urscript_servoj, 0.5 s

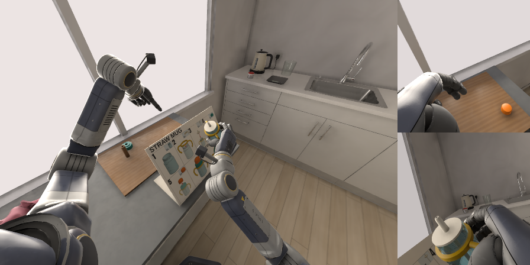R joints 2 25 -52 111 -49 -66 103, 538 22 276, 80 48 -37, 60 -61 51, 53, tips 15 14 124, 21 82 126, 4 82 125, -12 79 121, -27 78 109. L joints 42 78 -42 92 38 -104 78, 595 292 349, 37 -32 -87, -63 -77 2, 76, tips 15 -1 125, 24 -92 125, 6 -92 126, -10 -41 66, -22 -39 60. Torso joints 537. Base. Head 10 40. Camera 117 15 628, 75 13 -65, 17 -99 0
servoj([0.0266, 0.4374, -0.8996, 1.9294, -0.8577, -1.1461, 1.7990]) # right
rq_move(113) # right
set_thumb([0.015, 0.014, 0.124]) # right
set_index([0.021, 0.082, 0.126]) # right
set_middle([0.004, 0.082, 0.125]) # right
set_ring([-0.012, 0.079, 0.121]) # right
set_little([-0.027, 0.078, 0.109]) # right
servoj([0.7324, 1.3630, -0.7302, 1.6005, 0.6554, -1.8155, 1.3638]) # left
rq_move(52) # left
set_thumb([0.015, -0.001, 0.125]) # left
set_index([0.024, -0.092, 0.125]) # left
set_middle([0.006, -0.092, 0.126]) # left
set_ring([-0.010, -0.041, 0.066]) # left
set_little([-0.022, -0.039, 0.060]) # left
set_torso([0.537])
set_base([0.000, 0.000, 0.0000])
set_head([0.1668, 0.7010])

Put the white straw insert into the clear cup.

servoj([0.0294, 0.3735, -0.9356, 1.9106, -1.0049, -1.1313, 1.8535]) # right
rq_move(153) # right
set_thumb([0.017, 0.038, 0.119]) # right
set_index([0.020, 0.069, 0.124]) # right
set_middle([0.005, 0.074, 0.123]) # right
set_ring([-0.012, 0.077, 0.121]) # right
servoj([0.8342, 1.3131, -0.8195, 1.4060, 0.5829, -1.7463, 1.2059]) # left
rq_move(53) # left
set_little([-0.021, -0.039, 0.060]) # left
set_base([0.000, 0.000, -0.0003])
set_head([0.1639, 0.7013])
